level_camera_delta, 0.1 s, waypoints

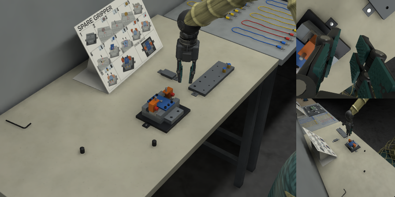R 146 1032 1417, -1 100 0, 99 0 -15, 28. Base. Camera 1164, 0 63 78, 100 0 0

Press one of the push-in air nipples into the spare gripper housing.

R583524577500461500500 B500500500
